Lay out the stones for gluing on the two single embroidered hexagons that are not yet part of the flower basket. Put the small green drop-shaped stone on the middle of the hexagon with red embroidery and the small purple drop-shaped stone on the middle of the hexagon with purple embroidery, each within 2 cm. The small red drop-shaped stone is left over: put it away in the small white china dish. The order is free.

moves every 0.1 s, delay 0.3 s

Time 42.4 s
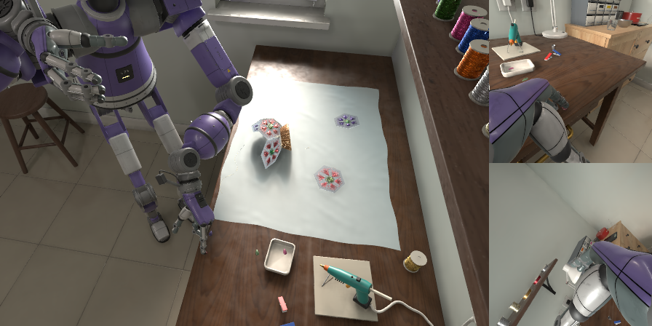C551 R448570360599510493493498400096t515488623i521606624m504606625r487607622e345602356 L461706350465582454418497557062t515505624i515400626m506456575r490460566e492662454

Li499503500
hold
hold
L499501500i499502500
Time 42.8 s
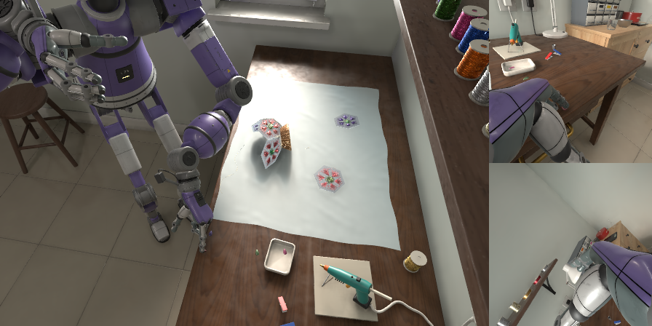C551 R448570360599510493493498400096t515488623i521606624m504606625r487607622e345602356 L460706350465582455418497557062t515505624i515401625m506456575r490460566e492662454

L498501500
L497500500
L496500500
L495501500
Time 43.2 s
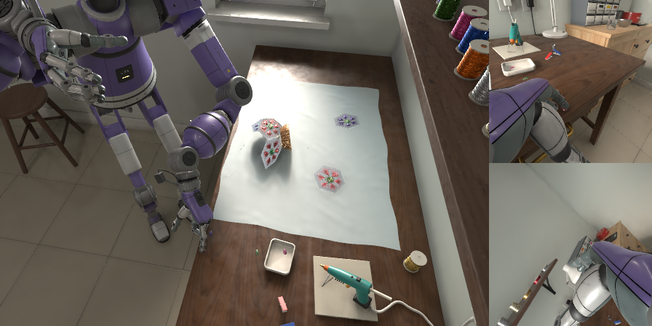C551 R448570360599510493493498400096t515488623i521606624m504606625r487607622e345602356 L460706350465582455418497557061t515505624i515402625m506456575r490460566e492662454

L494501501
L495501501
L496501500
L497501500
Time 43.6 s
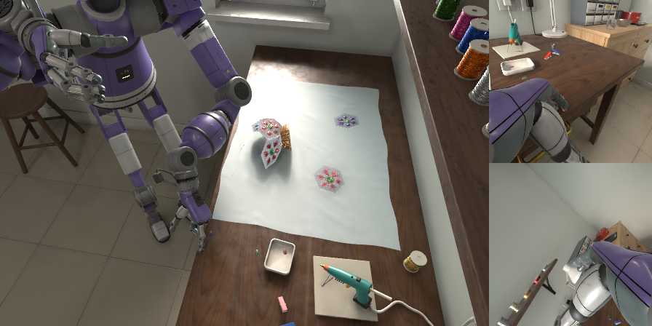C551 R448570360599510493493498400096t515488623i521606624m504606625r487607622e345602356 L458706351465582455418497557061t515505624i515402625m506456575r490460566e491663453

hold
hold
hold
L500498500i500501501
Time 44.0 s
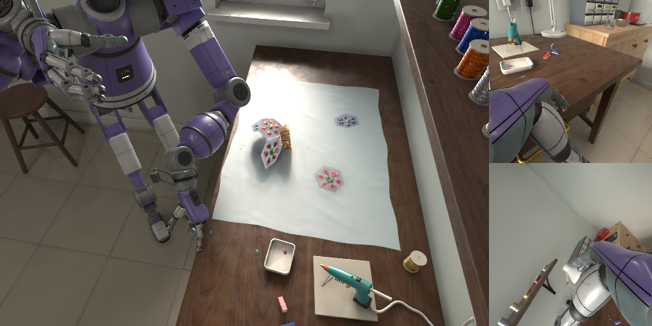C551 R448570360599510493493498400096t515488623i521606624m504606625r487607622e345602356 L457706351465582455418497557061t515505624i515402625m506456575r490460566e490663453

L501496500t500496500i500504500
L502493500t500494500i500505500
L503490500t500494500
L505490500t500498500
L506491501t500490501i501510501m500500498r500500499
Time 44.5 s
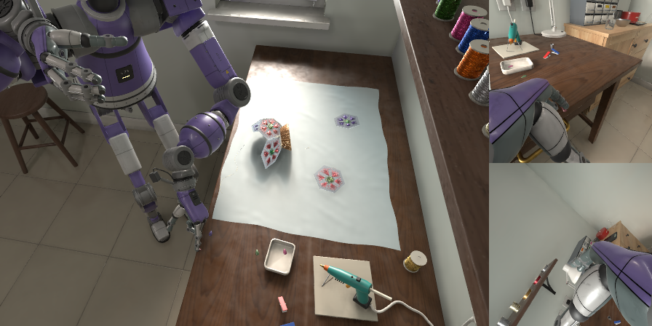C551 R448570360599510493493498400096t515488623i521606624m504606625r487607622e345602356 L457705351465582455418496557057t515503624i515405626m506456575r490460566e491663453

L507493501t500498500i500502500m500500499r500499500
L506494501t500493500i500506500
Lt500503499i500497499m500500501r500500501
L501499500t500503500
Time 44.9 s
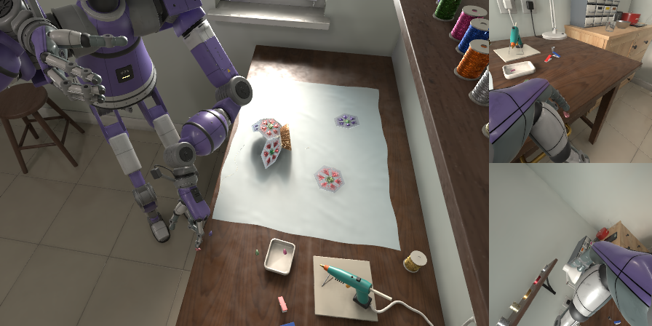C551 R448570360599510493493498400096t515488623i521606624m504606625r487607622e345602356 L459701351464582455418496557046t515495625i515412626m506456574r490460566e493661454

hold
hold
L500503498499497494500t500499500i500502500
L499505497498494488500t500495500i500507500m500500499r500500499
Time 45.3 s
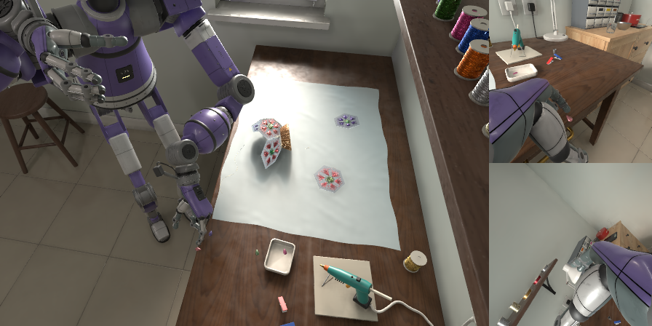C551 R448570360599510493493498400096t515488623i521606624m504606625r487607622e345602356 L460700351464582455418496557048t515496624i515410625m506456574r490460566e493661454

L498506496497492486500t500498500i500504500m500501500
L499505496497492486500t500496500i500505500
L500506496497492486500t500496500e483504488
L500505496497492486500i500505500
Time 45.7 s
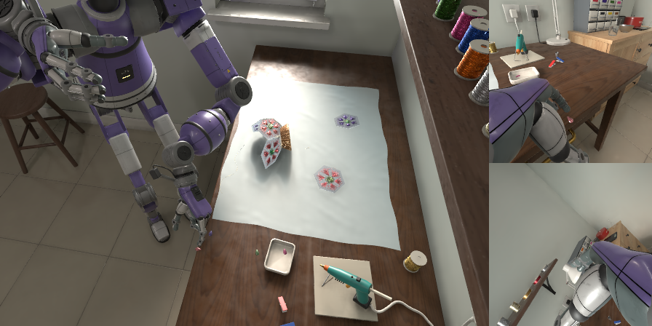C551 R448570360599510493493498400096t515488623i521606624m504606625r487607622e345602356 L461701351476584452415506553045t515495624i515414625m506456574r490460566e489663452

L500505496497492485500t500496500
L500506496497492486500t500496500i500505500m500499500
L501505496497492485500
L501504496497492486500t500497500i500505500
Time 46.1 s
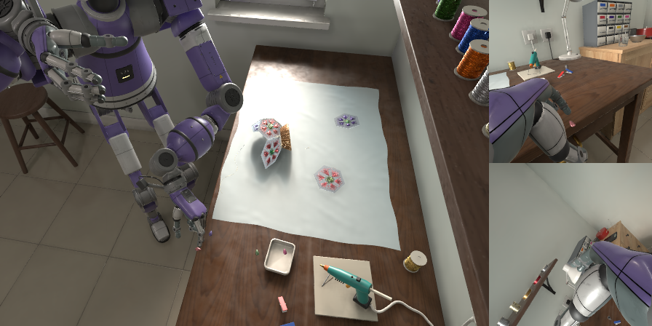C551 R448570360599510493493498400096t515488623i521606624m504606625r487607622e346602355 L461703349498584446413525543038t515491624i515418625m506457574r490460566e481665447

L501504496497492486500t500496500
L501505496497492486500i500504500e478495482
L501504496497492485500t500496500i500503500e477493481
L502503496497492486500t500496500i500504500
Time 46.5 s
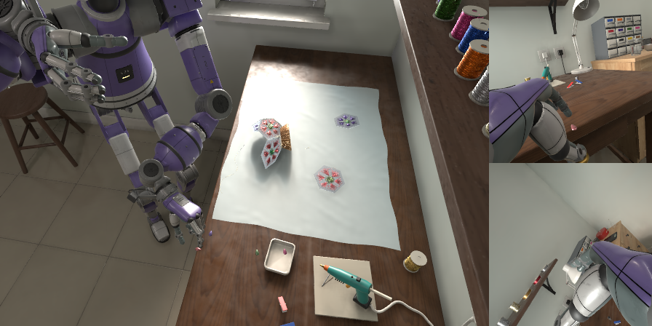C551 R448570360599510493493498400096t515488623i521606624m504606625r487607622e346602355 L463705347521580444416544531032t515487624i515424625m506456574r490460566e472666442

L502504497498491486500t500495500i500504500
L502503497498492487500t500495500i500504500
L502501498499495491500t500495500i500504500
L503501499t500495500i500504500
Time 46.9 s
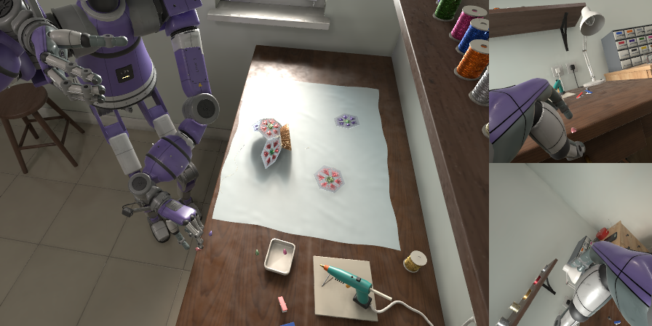C551 R448570360599510493493498400096t515488623i521606624m504606625r487607622e345601356 L464707345543571445424562519025t515482624i515428625m506456574r490460566e461663435

Lt500495500i500504500
L501502500t500495500i500504500
L501503500t500495500i500504500
Lt500495500i500504500
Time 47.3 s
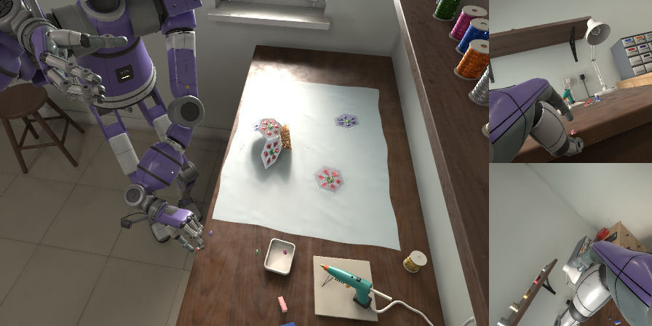C551 R448570360599510493493498400096t515488623i521606624m504606625r487607622e345601356 L466707344554565447430570514017t515476625i515432625m506456574r490460566e455662433

L500501500t500497499
Lt500493498i500507498m500500498r500500498
Lt500497500i500502500m500501500r500500501
L499500500t500498500i500502500r500500501
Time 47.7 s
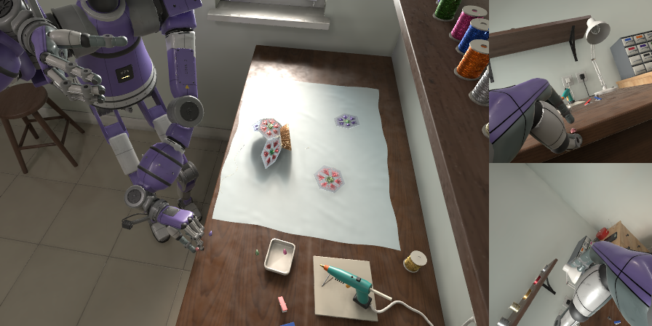C551 R448570360599510493493498400096t515488623i521606624m504606625r487607622e345602356 L466708344554565447430570514009t515470625i516437625m506456574r490460566e455662433

Lt501495499i501504499m500500498r500500499
Lt500501500i500499500m500499500r500500501
Lt500497499i500502499m500500499r500500499
L500501500t499502501i499498501m500500502r500500501
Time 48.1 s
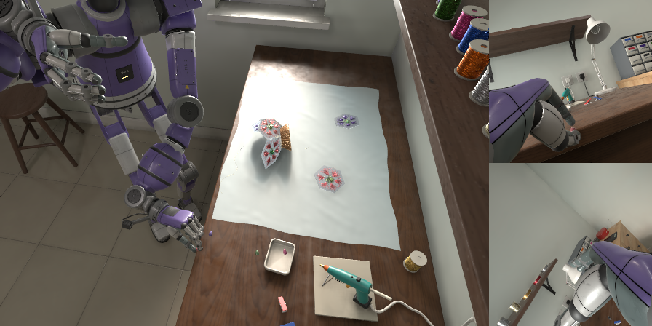C551 R448570360599510493493498400096t515488623i521606624m504606625r487607622e345602356 L466708344554565447430570514003t515466624i516441625m506457574r490460566e455662433

Lm500500501
Lt500497499i500503499m500500499r500500499
L499500500t500500501i500500501m500500501r500500501
Lt500498500i500501500m499500500r500500501
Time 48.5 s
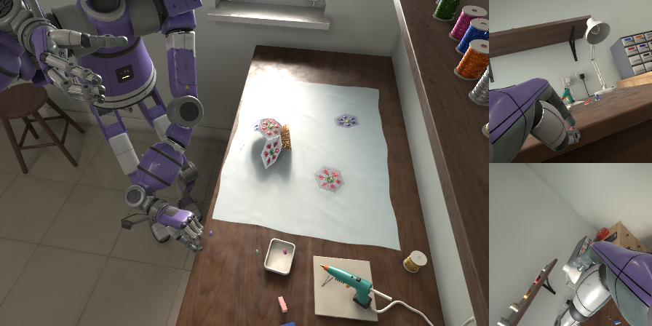C551 R448570360599510493493498400096t515488623i521606624m504606625r487607622e345602356 L466708344554565447430570514001t515465624i516441625m506457574r490460566e455662433

Lt501495499i501504499m500500499r500500499
Lt500501500i500499500m500500501r500499500
Lt500500501i500500501m500500501r500500501
Lt500499500i500501500m500500501r500500501
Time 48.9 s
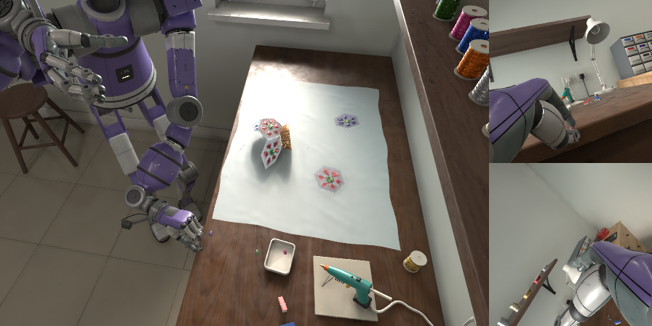C551 R448570360599510493493498400096t515488623i521606624m504606625r487607622e345602356 L466708344554565447430570514000t515464624i516442625m506456574r490460566e454662433

L499500500t500495498i500505498m500500497r500500497
Lt500491497i501508497r500500497
L499499500t500494499i501505499m500500497r500500497
L499498501m500500497r500500497
